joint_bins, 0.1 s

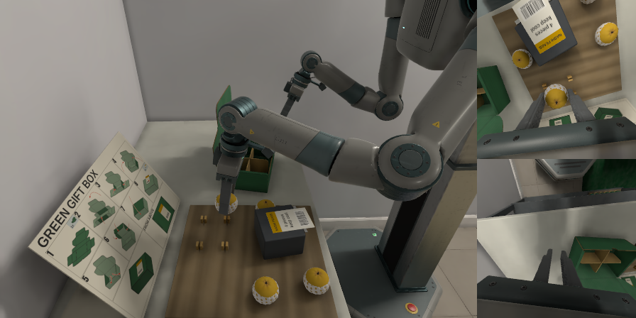R joints -6 -8 5 130 -1 -101 7, 459 -210 116, 39 8 -92, 21 96 17, 22. L joints 43 34 -46 87 49 -91 22, 666 284 138, 14 -3 -99, 21 98 0, 57. Torso joints 927. Base. Camera 635 897 689, 0 -83 -56, -100 1 -1

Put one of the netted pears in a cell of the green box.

128 128 128 128 128 128 128 44 127 123 125 134 124 124 137 109 128 128 128 128
